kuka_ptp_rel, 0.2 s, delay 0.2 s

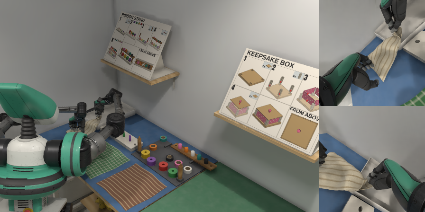R joints 107 29 -84 43 121 -61 -42, 746 -162 81, -2 20 -98, 64 75 14, 0, tips 13 42 124, 22 48 125, 4 51 125, -12 47 122, -27 49 109. L joints 115 -3 -95 75 63 -100 111, 580 -92 65, 0 0 -100, -82 -57 0, 44, tips 15 -17 125, 21 -76 126, 4 -77 125, -13 -77 122, -27 -78 109. Torso joints 112. Base. Camera -1146 -609 1165, 88 3 -47, 4 -100 1

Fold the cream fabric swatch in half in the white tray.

R: PTP_REL {A1 0.01, A2 0.03, A3 0.00, A4 0.05, A5 0.00, A6 0.01, A7 0.02}
L: PTP_REL {A1 -0.54, A2 -0.59, A3 -0.32, A4 -1.15, A5 -0.28, A6 0.17, A7 0.33}
L: GRIP(33.9)
L: SET_thumb({thumb_x -0.1, thumb_y -6.3, thumb_z 0.0})
L: SET_index({index_x 0.0, index_y 6.1, index_z 0.0})
L: SET_middle({middle_x 0.0, middle_y 5.1, middle_z 0.0})
L: SET_ring({ring_x 0.0, ring_y 5.2, ring_z 0.0})
L: SET_little({little_x 0.0, little_y 5.2, little_z 0.0})
